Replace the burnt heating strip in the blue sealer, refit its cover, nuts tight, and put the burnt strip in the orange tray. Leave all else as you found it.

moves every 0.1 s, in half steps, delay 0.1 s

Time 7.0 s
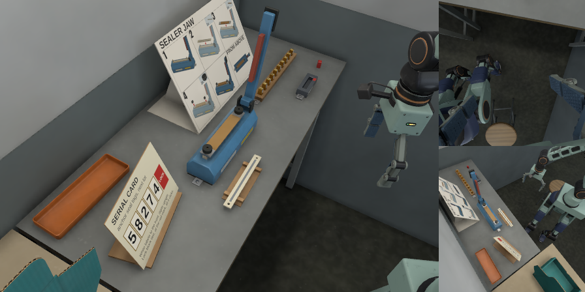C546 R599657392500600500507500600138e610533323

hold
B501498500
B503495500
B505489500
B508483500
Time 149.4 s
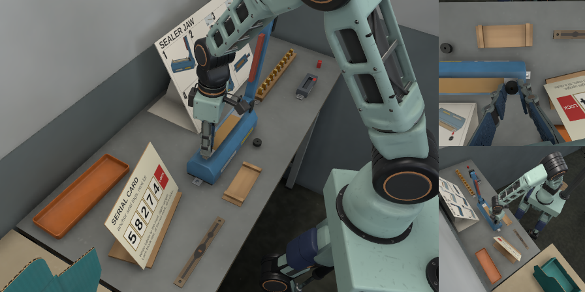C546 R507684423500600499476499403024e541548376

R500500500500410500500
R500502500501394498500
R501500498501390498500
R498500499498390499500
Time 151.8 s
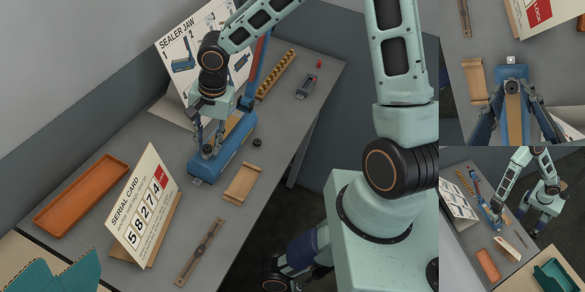C546 R508684423500600500402500520034e568551409

R500502500500400500484
R500500500500436500500
R500500500500488500500
R501500498500544500500
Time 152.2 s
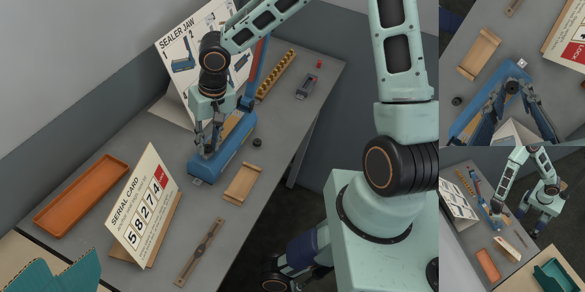C546 R507684423500600500411500454026e571554414

R501500498500590500500
R501500498500608500500
R500500500500610500490e480486475
R500500500500608500500
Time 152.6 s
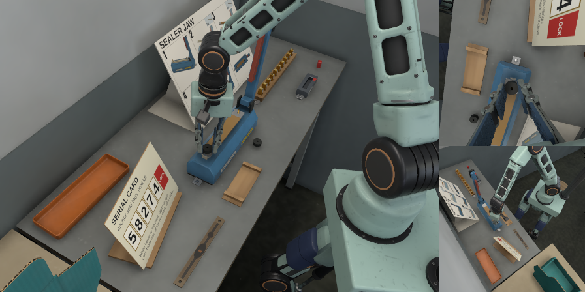C546 R507684423500600500400500507025e568551410

R500500500500612500500
R500500500500610500500
R500500500502608501500
R500500500502610501500
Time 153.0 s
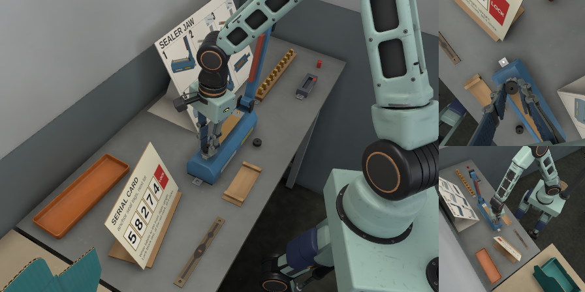C546 R508684423500600499438500578025e563549404

R500500500502608501500
R500500500502608501500
R500500500502608501500
R499500502501610498500
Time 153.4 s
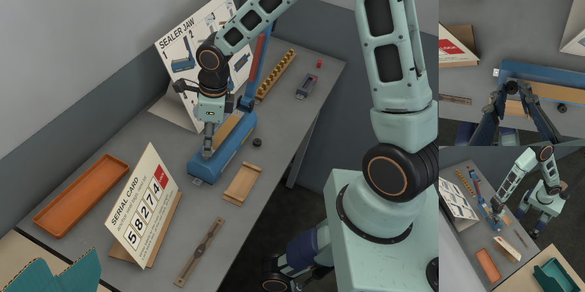C546 R508684423499600500517500599025e558547397

R499498502501610498500e483498478
R499498502502608501500
R499498502502610501500
R499498502503608499500
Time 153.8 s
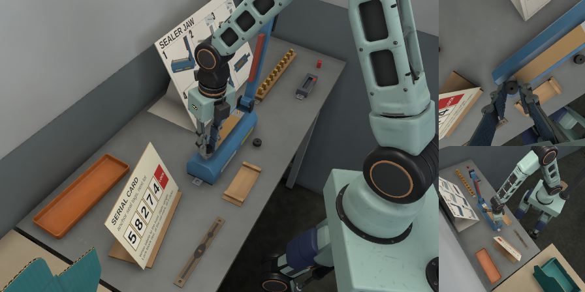C546 R508684422500600499585500553025e554546392

R501498503503610499500
R501498503503612499500
R501498503503612499500
R502498501502610501500
